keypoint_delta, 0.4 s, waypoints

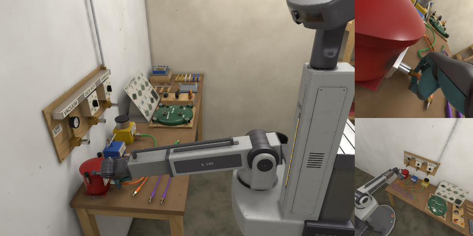R -327 904 991, -4 100 1, 24 0 97, 0, tips 16 38 103, 19 60 104, 7 33 70, -8 29 64, -17 31 57. Base. Camera 925, -3 48 88, 100 6 0

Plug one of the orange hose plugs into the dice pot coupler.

R485500498499501496501501505t506523483i506477480m500500500r500500499l500500501 B500500500
